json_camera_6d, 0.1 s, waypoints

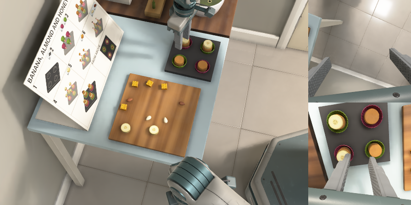R 98 -216 1466, 2 45 89, -53 76 -37, 40. L 75 264 1037, 2 45 89, 27 86 -44, 128. Base. Camera 1307, -2 -45 -89
{"right": {"position": [0.098, -0.216, 1.466], "rotation": [0.847, 0.466, -0.257, -0.532, 0.761, -0.372], "gripper": 0.040}, "left": {"position": [0.075, 0.264, 1.037], "rotation": [0.962, -0.254, 0.103, 0.274, 0.856, -0.438], "gripper": 0.128}, "base": [0.000, 0.000, 0.000]}

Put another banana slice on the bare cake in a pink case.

{"right": {"position": [0.063, -0.122, 1.419], "rotation": [0.847, 0.469, -0.253, -0.532, 0.761, -0.372], "gripper": 0.040}, "left": {"position": [0.074, 0.265, 1.037], "rotation": [0.962, -0.254, 0.104, 0.274, 0.857, -0.437], "gripper": 0.128}, "base": [0.000, 0.000, 0.000]}
